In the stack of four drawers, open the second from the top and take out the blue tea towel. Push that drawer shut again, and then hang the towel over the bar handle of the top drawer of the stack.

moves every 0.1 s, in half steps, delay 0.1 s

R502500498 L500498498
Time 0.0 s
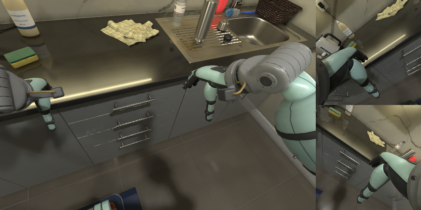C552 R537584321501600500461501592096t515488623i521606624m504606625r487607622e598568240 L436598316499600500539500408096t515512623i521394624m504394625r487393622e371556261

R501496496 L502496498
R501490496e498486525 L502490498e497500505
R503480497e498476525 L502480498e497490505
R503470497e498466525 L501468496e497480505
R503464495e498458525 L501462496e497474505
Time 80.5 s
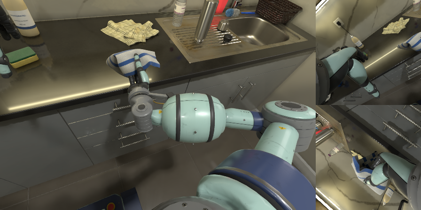C552 R491585362474452583501586550000t514534626i517549625m504548626r487547621e579568292 L436551316500600500539500408096t515512623i521394624m504394625r487393622e371509261

R474510564494502501500
R481520543494502499500
R497532505494500499500
R512540471492500502500
R518544455490500502500
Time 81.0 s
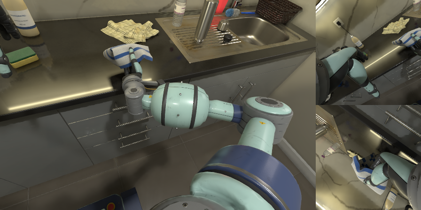C552 R486592372475457586500589545000t514534626i517549625m504548626r487547621e573573297 L436551316500600500539500408096t515512623i521394624m504394625r487393622e371509261

R518542453490500502500
R516542455492502502500e500508498
R515542460492502502500
R514540464494500501500
R515544466496500501500
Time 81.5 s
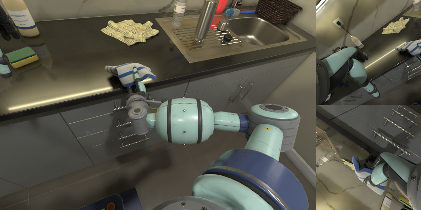C552 R490602362476463590499592538000t514534626i517549625m504548626r487547621e575573294 L436551316500600500539500408096t515512623i521394624m504394625r487393622e371509261

R513546468496502501500
R512544471496502501500
R511544475
R508544480
R505534487
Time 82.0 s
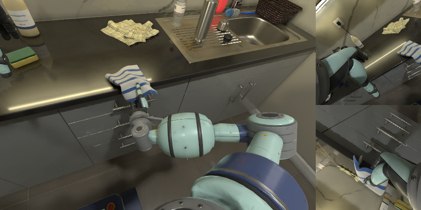C552 R493616354477465591499593536000t514534626i517549625m504548626r487547621e576578290 L436551316500600500539500408096t515512623i521394624m504394625r487393622e371509261

R504524491
hold
hold
hold
R502500498
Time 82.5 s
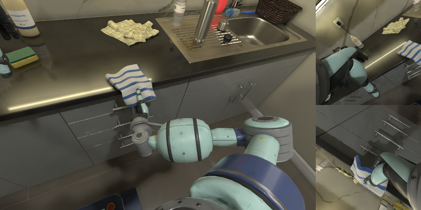C552 R494620353477465591499593536000t514534626i517549625m504548626r487547621e576579290 L436551316500600500539500408096t515512623i521394624m504394625r487393622e371509261

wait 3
R502508498504500501500
R503520497507502503500
R505532495507506503500
R505538493509508502500
R505542493509508504500
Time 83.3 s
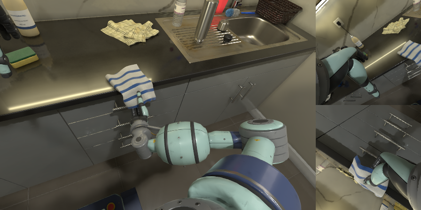C552 R494625353480461590498592540000t514534626i517549625m504548626r487547621e573585289 L436551316500600500539500408096t515512623i521394624m504394625r487393622e371509261

R505542495509506504500
R507540494509506502500
R506538492509504502500
R506538490509502502500
R506538490508502500500
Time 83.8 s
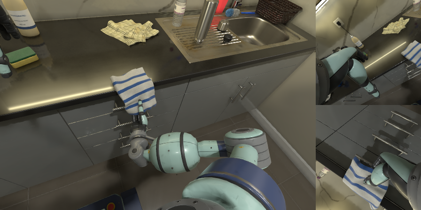C552 R496636351486452587498588548000t514534626i517549625m504548626r487547621e568594287 L436551316500600500539500408096t515512623i521394624m504394625r487393622e371509261

R506538490508502500500
R506536488506502501500e472526502
R506528490506500501500
R503518495504500501500
R502510498
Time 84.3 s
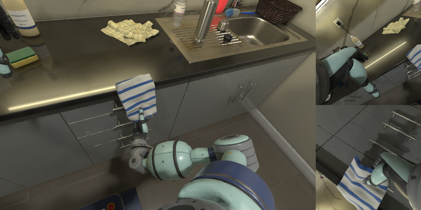C552 R497644349487447584498584553000t514534626i517549625m504548626r487547621e564598286 L436551316500600500539500408096t515512623i521394624m504394625r487393622e371509261

hold
R502498498
hold
R502498498502500500500
hold
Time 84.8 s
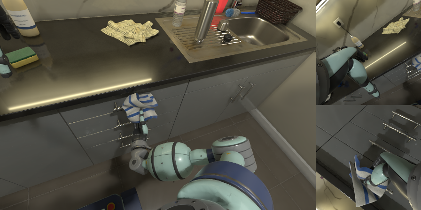C552 R497646349487446583497584554000t514534626i517549625m504548626r487547621e563599286 L436551316500600500539500408096t515512623i521394624m504394625r487393622e371509261

hold
hold
hold
R499490496498498498500
R495482497497496497500
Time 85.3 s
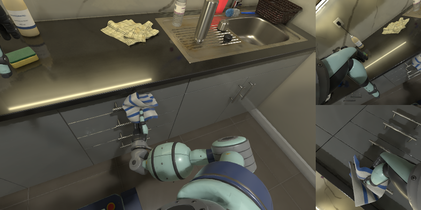C552 R497645349486446583498584554000t514534626i517549625m504548626r487547621e564599286 L436551316500600500539500408096t515512623i521394624m504394625r487393622e371509261

R493476495497494495500
R490470494495492495500
R491466496494492493500
R491466496496492493500
R493468495497494495500
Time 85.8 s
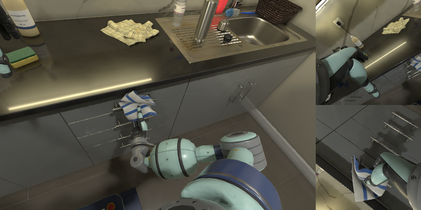C552 R494638348478451584499587550000t514534626i517549625m504548626r487547621e568593287 L436551316500600500539500408096t515512623i521394624m504394625r487393622e371509261

R493470497499494494500
R494468499501494494500
R496468501501494494500
R498470500501496494500
R498472500501496494500
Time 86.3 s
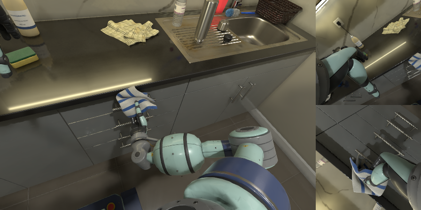C552 R492631349472453584502587549000t514534626i517549625m504548626r487547621e571589288 L436551316500600500539500408096t515512623i521394624m504394625r487393622e371509261

R496470501501496496500
R496472501503496495500
R498476500503498495500
R500482500501498496500
hold
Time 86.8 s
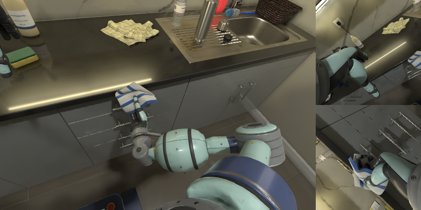C552 R491624349467454582505586550000t514534626i517549625m504548626r487547621e574584289 L436551316500600500539500408096t515512623i521394624m504394625r487393622e371509261

hold
hold
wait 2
R503498493498502498500
R506498490493502497500
R509498486491502496500
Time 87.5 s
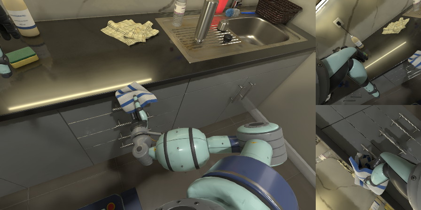C552 R492624349466457584506588548000t514534626i517549625m504548626r487547621e574584288 L436551316500600500539500408096t515512623i521394624m504394625r487393622e371509261

R511498483488502494500
R510498481486504493500
R509498484488504492500
R507498486490502494500
R506498488493502495500
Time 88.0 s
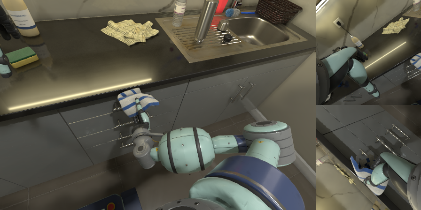C552 R494624345466468589512592538000t514534626i517549625m504548626r487547621e577581288 L436551316500600500539500408096t515512623i521394624m504394625r487393622e371509261

hold
hold
R502500498
hold
hold
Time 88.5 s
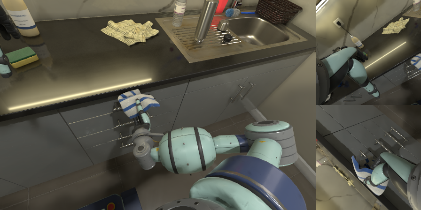C552 R495624345467470589514592536000t514534626i517549625m504548626r487547621e577580288 L436551316500600500539500408096t515512623i521394624m504394625r487393622e371509261

hold
hold
hold
hold
R506494488498498502500
R511488477499498506500
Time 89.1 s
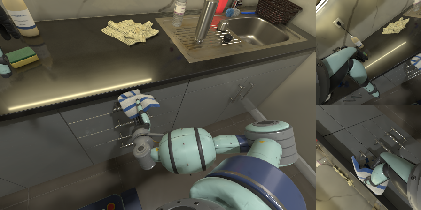C552 R495624344467470589513592536000t514534626i517549625m504548626r487547621e578580287 L436551316500600500539500408096t515512623i521394624m504394625r487393622e371509261

R519484465500498508500
R521482458502496510500
R524482460511492512500
R523484464520490514500
R517488476525490513500e500500498
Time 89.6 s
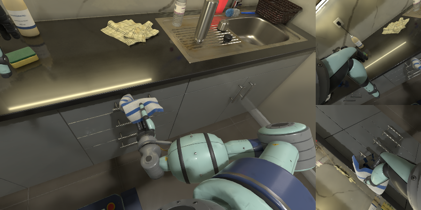C552 R500619335466463586503591540000t514534626i517549625m504548626r487547621e584575282 L436551316500600500539500408096t515512623i521394624m504394625r487393622e371509261

R512492489531492509500e491514504
R507494496535492508500
R505498497535490508500
R506496499535490508500
R506496499535492508500
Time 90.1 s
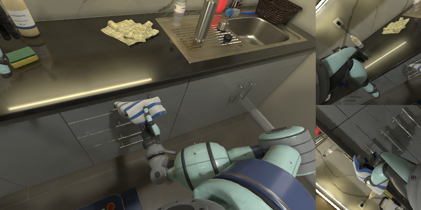C552 R502617332463436568490575565000t514534626i517549625m504548626r487547621e582579282 L436551316500600500539500408096t515512623i521394624m504394625r487393622e371509261

R504496501534492507500
R501496504533492509500
R499498506533490509500
R500500508533490509500
R498500511533492511500
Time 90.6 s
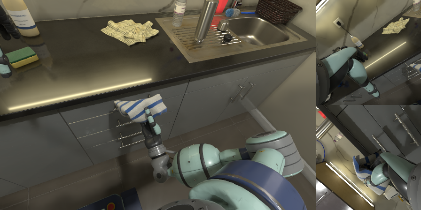C552 R502616332465416541479550584000t514534626i517549625m504548626r487547621e577586283 L436551316500600500539500408096t515512623i521394624m504394625r487393622e371509261

R496500511533492511500
R495498513533490511500
R495498513531490511500
R496500511531490511500e446534523
R496500511533492509500
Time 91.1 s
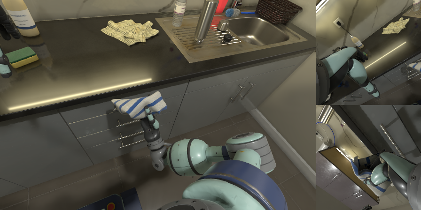C552 R501616335472405510467520592000t514534626i517549625m504548626r487547621e567595287 L436551316500600500539500408096t515512623i521394624m504394625r487393622e371509261

R495498513533492509500
R495498513531492511500
R496498509525492511500
R497496505518494506500
R498496500511498502500
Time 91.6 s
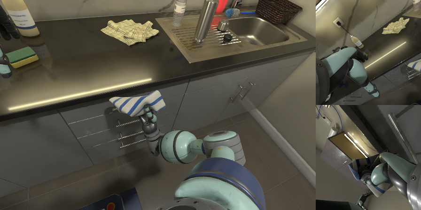C552 R500616337481404482459491591000t514534626i517549625m504548626r487547621e556601291 L436551316500600500539500408096t515512623i521394624m504394625r487393622e371509261

hold
R502498498
hold
hold
hold
R508504500500502492500e494512491
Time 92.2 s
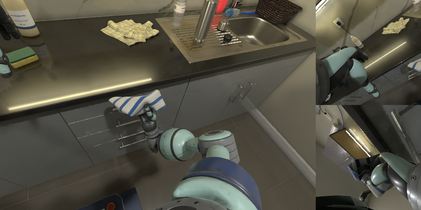C552 R500616338481404479459489590000t514534626i517549625m504548626r487547621e555601291 L436551316500600500539500408096t515512623i521394624m504394625r487393622e371509261

R518510506500504484500e503510487
R529516510500508475500e510500491
R530518514500508471500
R518512523499506478500
R500504529499504488500
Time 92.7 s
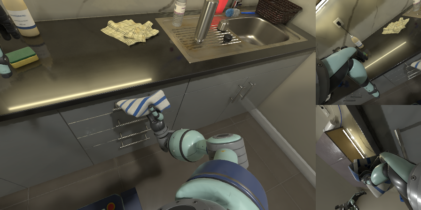C552 R505621342461410481462497593000t514534626i517549625m504548626r487547621e560600288 L436551316499600500539500408096t515512623i521394624m504394625r487393622e371509261

R491500531
R490498529
R491498523498502500500
R493496516
hold
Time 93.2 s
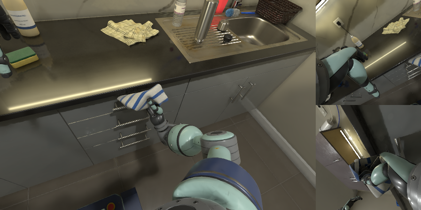C552 R503621350459411482464498593000t514534626i517549625m504548626r487547621e555601291 L436551316500600500539500408096t515512623i521394624m504394625r487393622e371509261

hold
hold
R502498498
hold
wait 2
R500492498502498500500
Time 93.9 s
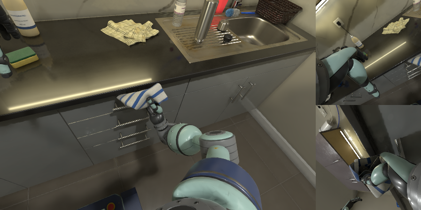C552 R503621350459411483464499593000t514534626i517549625m504548626r487547621e555601291 L436551316500600500539500408096t515512623i521394624m504394625r487393622e371509261

R498486500502496500500
R498482502504496501500
R497482503505496503500
R495488505
R493498506498500498500
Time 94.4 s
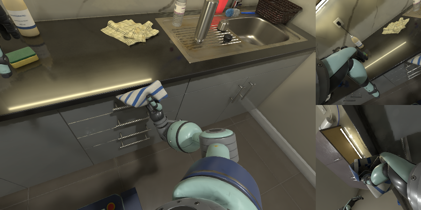C552 R502618351460411479461496592000t514534626i517549625m504548626r487547621e555600292 L436551316500600500539500408096t515512623i521394624m504394625r487393622e371509261

R494510501491504496500
R497518497487510495500
R499522494480514492500
R499522494475516491500
R498518492473516492500
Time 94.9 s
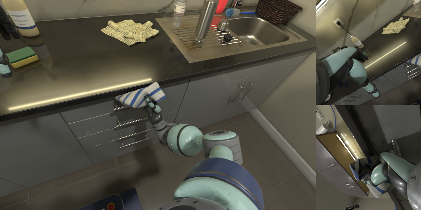C552 R500623352454411496470512595000t514534626i517549625m504548626r487547621e559600289 L436551316500600500539500408096t515512623i521394624m504394625r487393622e371509261

R498516492472516492500
R498510492476514493500
R499508494482510494500
R499502496
R500500498498502498500
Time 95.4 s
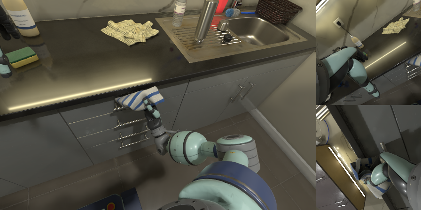C552 R500627352450415518482531593000t514534626i517549625m504548626r487547621e565597286 L436551316500600500539500408096t515512623i521394624m504394625r487393622e371509261

R500498498
hold
hold
hold
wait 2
R503500497495504497500
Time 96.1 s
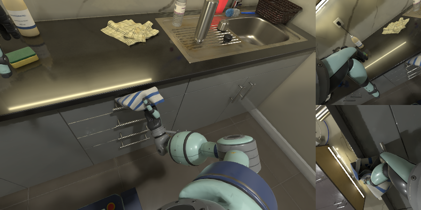C552 R499627352450416518482531593000t514534626i517549625m504548626r487547621e566597286 L436551316500600500539500408096t515512623i521394624m504394625r487393622e371509261

R508504498488510494500
R512508497484514491500
R514510497479518488500
R512514497477518489500
R507516496477518491500
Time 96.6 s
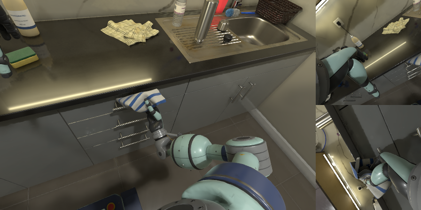C552 R502630353447425539498547588000t514534626i517549625m504548626r487547621e571594283 L436551316500600500539500408096t515512623i521394624m504394625r487393622e371509261

R503518495475516491500
R501518496476514493500
R499516494482512494500
R499510494487508497500
R500504498493504497500
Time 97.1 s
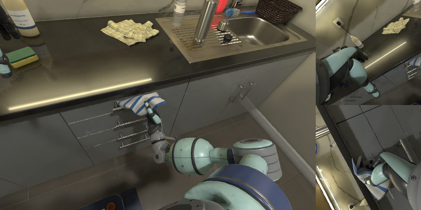C552 R502635353449437558511562578000t514534626i517549625m504548626r487547621e574593281 L436551316500600500539500408096t515512623i521394624m504394625r487393622e371509261

hold
R500498498500500500500
hold
hold
R502498498
hold
R502498500
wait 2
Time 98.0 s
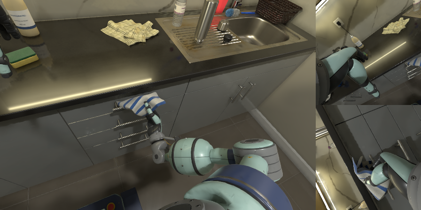C552 R502635354449438559512563577000t514534626i517549625m504548626r487547621e574593281 L436551316500600500539500408096t515512623i521394624m504394625r487393622e371509261

R502496498
hold
R501494496496502501500
R501490494489508498500
R501480494483514496500
R498472492478518495500
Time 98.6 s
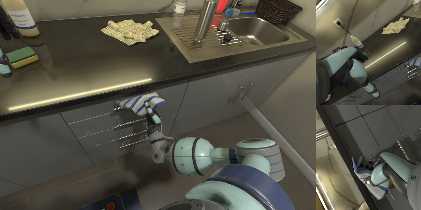C552 R503634353450440563515566574000t514534626i517549625m504548626r487547621e575591281 L436551316500600500539500408096t515512623i521394624m504394625r487393622e371509261

R494470491474520496500
R491474490472520496500e495488515
R488482494477518499500
R484494500486514501500
R480504501490510502500
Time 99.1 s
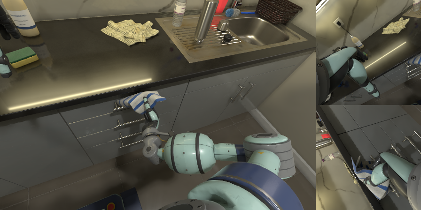C552 R501629353462460583529580552000t514534626i517549625m504548626r487547621e576587283 L436551316500600500539500408096t515512623i521394624m504394625r487393622e371509261

R480506503493508504500
R482512502495506505500
R484518504497502505500
R488520503499500504500
R488520503499500504500
